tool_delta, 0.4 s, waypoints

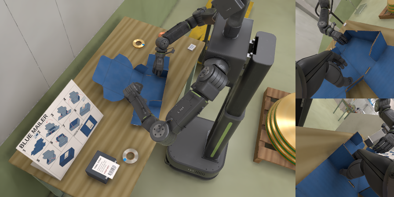R 82 1303 1052, -11 99 -4, -9 -5 -99, 0, tips 13 34 104, 17 44 106, 5 43 104, -10 35 100, -23 40 92. L -51 1228 844, -16 98 10, -38 3 -92, 34, tips 12 -16 104, 18 -63 105, 3 -62 105, -11 -63 102, -23 -65 92. Base. Camera 1328, 1 83 55, 100 -1 0

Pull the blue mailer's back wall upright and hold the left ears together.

R501499503500499500500t497523489i499481491m499490494r500500500l500500500 L502517500500500500492t500495500i500505500m500504500r500505500l500505500 B500500500
